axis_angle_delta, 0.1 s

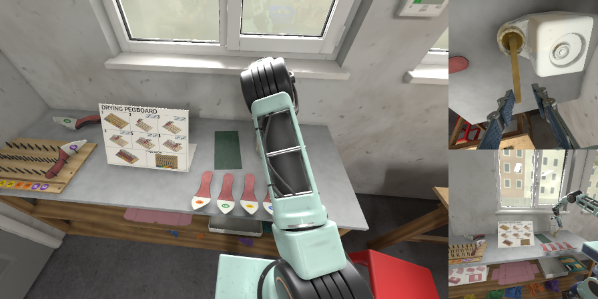R 663 -66 170, 1 -44 -90, 100 1 1, 40. Base. Head 6 49. Camera -2 143 757, 66 7 -75, 10 -99 0

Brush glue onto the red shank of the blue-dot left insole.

position: 0.0 0.1 0.4; rotation: -0.62 -0.72 0.32 0.1
base: 0.0 0.0 0.0
head: -0.2 -0.1
